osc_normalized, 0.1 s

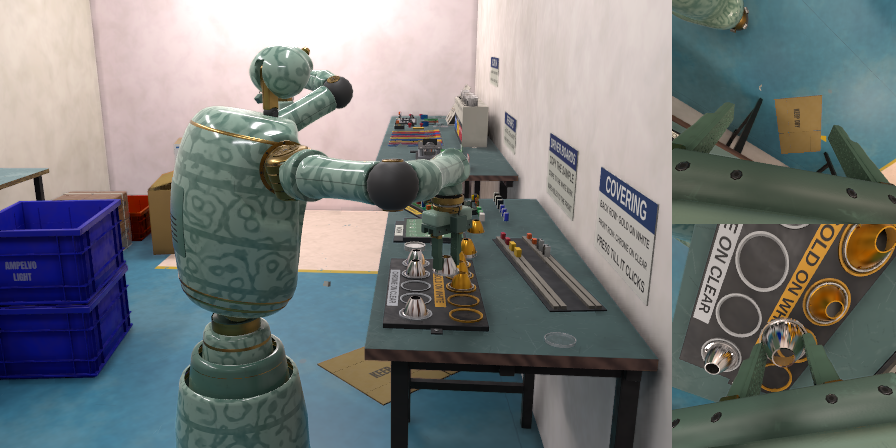R 417 -348 96, 0 -1 -100, 96 29 0, 43. L 289 544 273, 0 0 -100, 0 100 0, 110. Base. Camera -267 -1584 564, 31 91 -26, 94 -33 -2

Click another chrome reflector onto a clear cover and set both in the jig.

[-0.056, 0.128, -0.020, 0.000, 0.000, 0.000, 0.36, 0.000, 0.000, 0.000, 0.000, 0.000, 0.000, -1.00, 0.000, 0.000, 0.000]
